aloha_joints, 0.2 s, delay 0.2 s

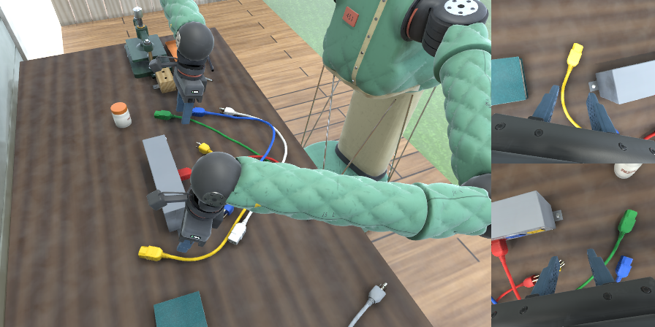R joints 95 31 -93 107 78 -87 87, 776 -22 104, 26 -5 -97, -18 -98 0, 46. L joints 77 48 -70 87 82 -78 1, 936 313 88, 28 -24 -93, -58 -81 3, 46. Torso joints 551. Camera 1037 682 712, -37 -56 -74, -84 54 1
[1.349, 0.845, -1.216, 1.524, 1.430, -1.365, 0.021, 0.42, 1.661, 0.541, -1.619, 1.865, 1.370, -1.523, 1.517, 0.42, 0.551]

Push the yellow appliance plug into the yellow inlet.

[1.321, 0.737, -1.199, 1.369, 1.428, -1.264, -0.185, 0.42, 1.674, 0.720, -1.607, 2.014, 1.385, -1.539, 1.483, 0.42, 0.550]
